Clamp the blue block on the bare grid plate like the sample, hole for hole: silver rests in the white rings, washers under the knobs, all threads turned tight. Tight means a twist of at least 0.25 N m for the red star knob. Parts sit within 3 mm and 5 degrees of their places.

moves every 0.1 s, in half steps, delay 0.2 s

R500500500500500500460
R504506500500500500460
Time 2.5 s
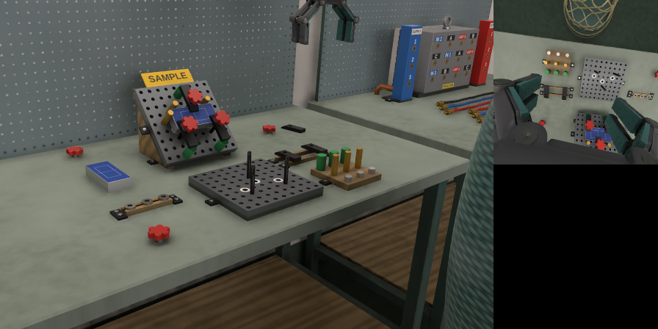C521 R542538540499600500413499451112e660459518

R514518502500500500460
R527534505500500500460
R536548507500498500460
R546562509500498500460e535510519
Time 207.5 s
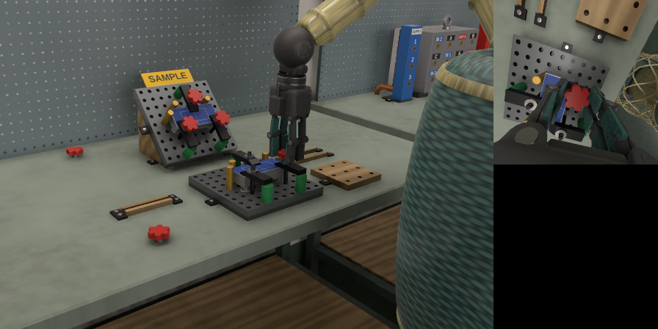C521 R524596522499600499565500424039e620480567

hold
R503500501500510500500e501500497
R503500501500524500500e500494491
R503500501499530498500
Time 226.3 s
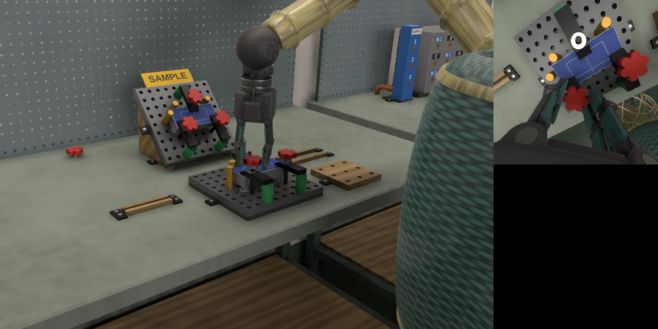C521 R506595506500600499599500484040e598492569

R499498498500554500500
R499498498500540500500e498480477
R499498498500536500500
R499498498500536500500
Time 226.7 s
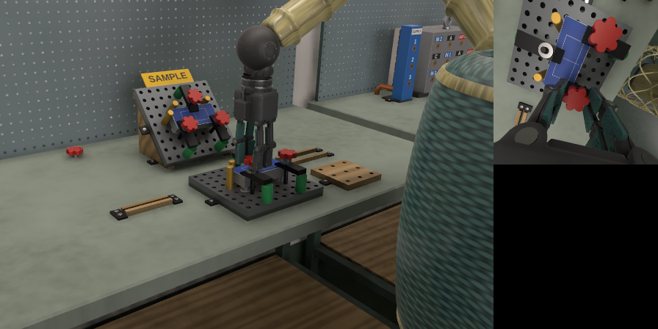C521 R506595506500600499571499430040e599482560

R499498498500542500500
R499498498499568498500e497466455
R499498498499596498500e495452434
R499498498499608498500e494446421
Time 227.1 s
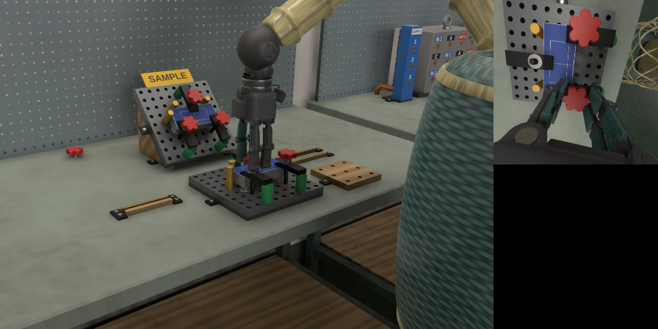C521 R506595506499600499542499409040e599477555

R500498496501610497500e493448415
R501498497499610498500
R501498497499604498500
R501498497499578498500
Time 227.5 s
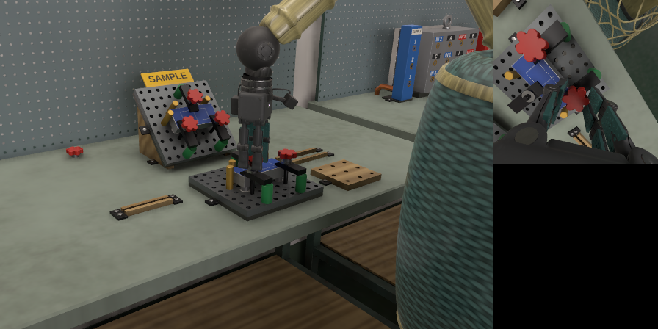C521 R506595506499600499473499404040e598466538

R501496497500552500500e495482456
R501496497500540500500
R501496497499536498500
R501496497499536498500
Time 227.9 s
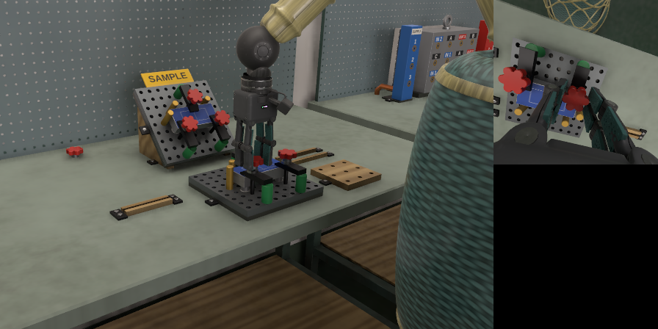C521 R505595506499600499420499440040e596459523

R501496497500540500500
R503496496501566497500
R502496495501594497500e485482412
R502496495501608497500
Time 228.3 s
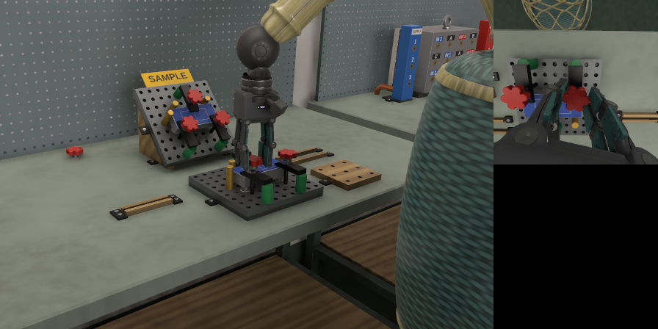C521 R505595506499600499405499468040e595456515

R502496495501606497500
R503496496501578497500
R503496496501546497500e491498453
R503496496501534497500
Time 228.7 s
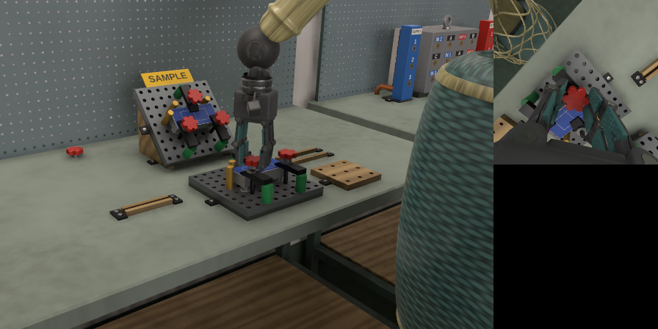C521 R505595506499600499409499542040e591453495

R504496494501532497500
R504496494501530497500e495500480
R502496495498530496500e498500496
R503496496496528497500e502500504
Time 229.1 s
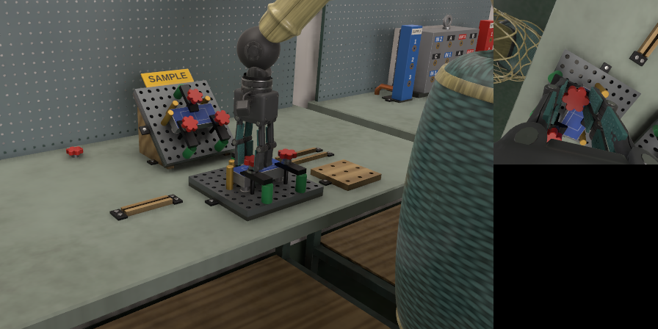C521 R505595506499600500424499565040e589453486

R504496494499516498500e503500505
hold
hold
R505496496497500499500
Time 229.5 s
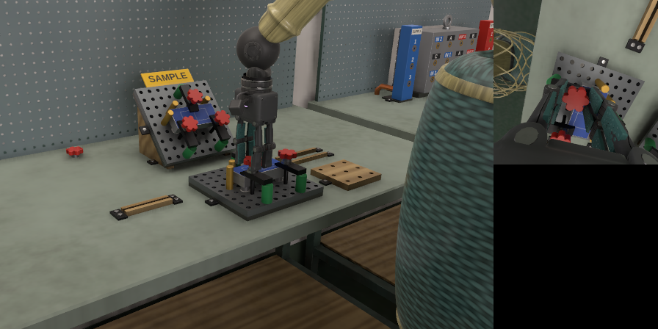C521 R505595506499600500436499577040e589453485

hold
R502498499500500500500
hold
hold
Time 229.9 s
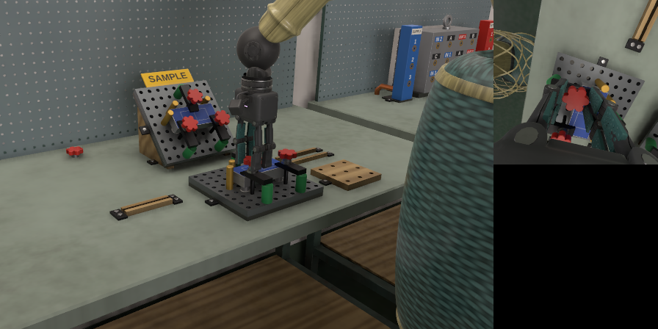C521 R505595506499600500436499577040e589453485

hold
R503498496499452498513
R503496496499404498500
R502498499497388499500e524508612
R500500500498388501500
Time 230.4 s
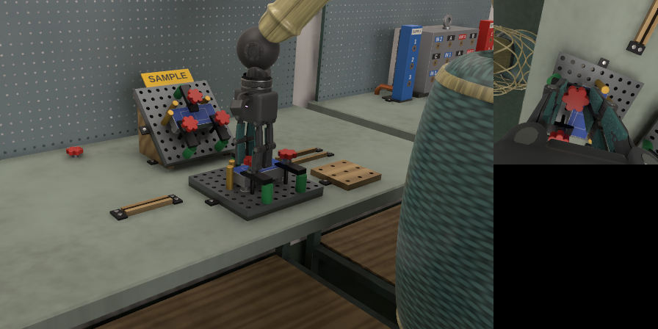C521 R505595506499600500427500568045e590453488

R498500501498390501500e518520609
R498498501500390500500e515526608
R498500501501390502500
R498502501500390500500e513538602
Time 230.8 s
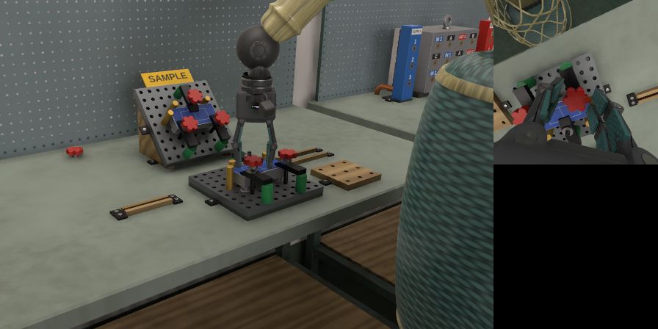C521 R506595506500600499400500490053e594456512

R499500498500390500500
R500500500498392501500e510550597
R500500500498392501500
R500500500500390500500e504558589
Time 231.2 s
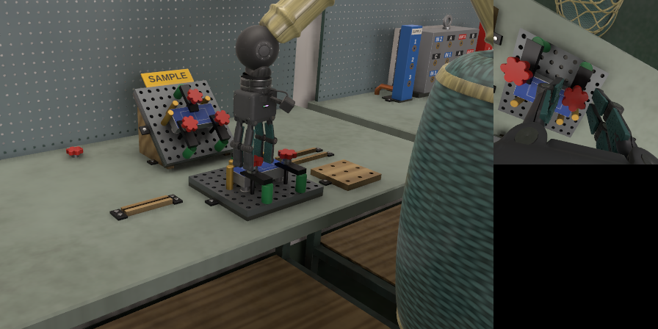C521 R505595506500600499441500419053e597464534

R497500499500390500500
R497502499500390500500e501562577
R500500500500390500500
R502500499500392500500e501562564
